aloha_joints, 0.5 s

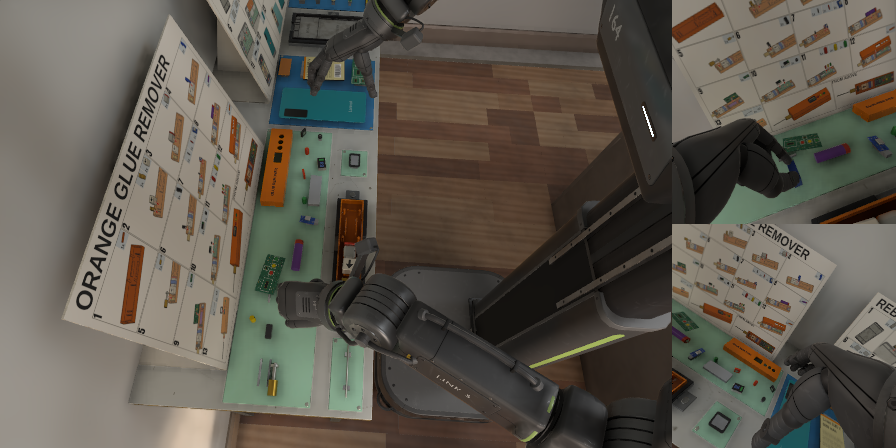R joints -10 61 -27 130 19 -53 61, 376 -227 144, 0 21 -98, 100 0 0, 81, tips 13 -10 103, 18 89 104, 3 90 105, -11 90 102, -24 88 86. L joints -7 20 -27 104 7 -45 48, 421 89 42, 5 -41 -91, -99 -11 0, 5, tips 13 -26 104, 14 -50 105, 5 -37 58, -8 -34 51, -18 -33 47. Torso joints 921. Base. Camera 369 298 687, 1 -45 -89, -100 -6 2
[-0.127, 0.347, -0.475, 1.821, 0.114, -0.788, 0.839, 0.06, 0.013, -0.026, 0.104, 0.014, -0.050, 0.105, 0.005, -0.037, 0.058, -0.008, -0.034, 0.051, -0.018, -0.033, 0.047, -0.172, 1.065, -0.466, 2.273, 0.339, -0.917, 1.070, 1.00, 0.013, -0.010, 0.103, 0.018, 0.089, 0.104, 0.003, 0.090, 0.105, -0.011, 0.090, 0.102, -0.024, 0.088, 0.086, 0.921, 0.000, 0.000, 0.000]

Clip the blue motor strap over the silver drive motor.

[-0.163, 0.274, -0.560, 1.970, 0.089, -1.047, 0.857, 0.00, 0.013, -0.031, 0.103, 0.014, -0.045, 0.103, 0.005, -0.037, 0.057, -0.008, -0.034, 0.051, -0.018, -0.034, 0.046, -0.172, 1.065, -0.466, 2.273, 0.339, -0.917, 1.069, 1.00, 0.013, -0.010, 0.103, 0.018, 0.089, 0.104, 0.003, 0.090, 0.105, -0.011, 0.090, 0.102, -0.024, 0.088, 0.086, 0.921, 0.000, 0.000, 0.000]
